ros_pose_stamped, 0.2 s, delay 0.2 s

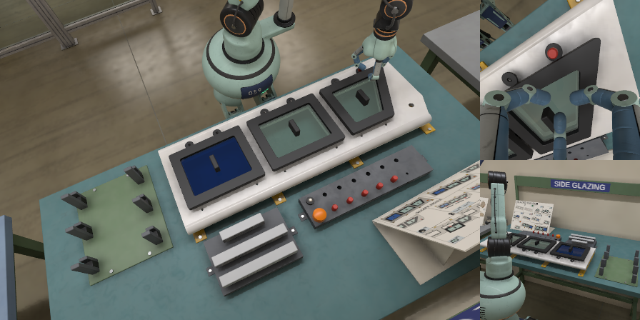R 324 278 115, 0 0 -100, 88 48 0, 30, tips 0 -23 132, 20 12 133, -20 12 132. Base. Camera 809 -328 866, -46 11 -88, 43 90 -11
pose: {position: {x: 0.3239, y: 0.2776, z: 0.1153}, orientation: {x: -0.511, y: -0.859, z: 0.000, w: 0.003}}
gripper: {position: 0.0296}
thumb: {thumb_x: 0.0000, thumb_y: -0.0225, thumb_z: 0.1323}
index: {index_x: 0.0196, index_y: 0.0118, index_z: 0.1326}
middle: {middle_x: -0.0200, middle_y: 0.0115, middle_z: 0.1325}
base: {forward: 0.0000, left: 0.0000, turn_left: 0.000}

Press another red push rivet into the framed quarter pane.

pose: {position: {x: 0.4183, y: 0.2410, z: 0.1046}, orientation: {x: -0.511, y: -0.859, z: 0.000, w: 0.000}}
gripper: {position: 0.0292}
thumb: {thumb_x: 0.0000, thumb_y: -0.0224, thumb_z: 0.1323}
index: {index_x: 0.0202, index_y: 0.0115, index_z: 0.1325}
middle: {middle_x: -0.0203, middle_y: 0.0119, middle_z: 0.1330}
